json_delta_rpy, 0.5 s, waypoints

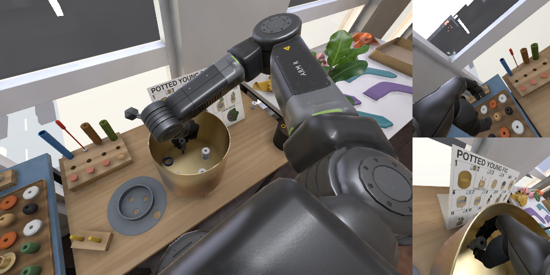R 387 -183 190, -4 7 -100, 56 -82 -8, 18, tips 15 31 124, 23 64 125, 5 65 125, -10 43 56, -22 42 51. L 490 322 322, -1 0 -100, -100 1 1, 46, tips 15 -17 124, 24 -77 126, 7 -77 126, -10 -40 66, -22 -39 59. Base. Head -36 52. Camera 66 -43 675, 48 -36 -80, -59 -81 2

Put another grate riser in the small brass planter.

{"right": {"position": {"x": -1.3, "y": 0.8, "z": -8.7}, "rotation": {"roll": 0.4, "pitch": -0.3, "yaw": 0.0}, "grip": 0.04, "thumb": {"thumb_x": 1.7, "thumb_y": 25.0, "thumb_z": -9.9}, "index": {"index_x": -2.5, "index_y": -15.3, "index_z": -5.1}, "middle": {"middle_x": 0.2, "middle_y": -13.2, "middle_z": -6.0}, "ring": {"ring_x": -0.1, "ring_y": 0.2, "ring_z": -0.1}, "little": {"little_x": 0.4, "little_y": 0.0, "little_z": -0.1}}, "left": {"position": {"x": 0.3, "y": -0.1, "z": -0.1}, "thumb": {"thumb_x": 0.6, "thumb_y": -0.3, "thumb_z": 0.0}, "ring": {"ring_x": 0.0, "ring_y": 0.0, "ring_z": 0.1}, "little": {"little_x": 0.3, "little_y": -0.1, "little_z": -0.5}}, "base": {"forward": 0.1, "left": 0.1, "turn_left": 0.0}, "head": {"pan": 0.1, "tilt": 0.0}}
